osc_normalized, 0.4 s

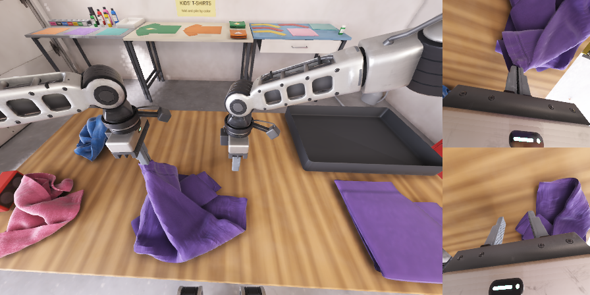R 428 -43 123, 0 -1 -100, -100 3 0, 49. L 396 209 165, 0 0 -100, -100 -4 0, 2. Base. Head 0 48. Camera 119 0 521, 67 0 -74, 0 -100 0

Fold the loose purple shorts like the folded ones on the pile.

[0.009, 0.066, -0.009, 0.014, 0.000, 0.000, 0.11, -0.003, 0.029, -0.003, 0.000, 0.000, 0.000, 0.97, 0.000, 0.000, 0.000, 0.000, 0.000]
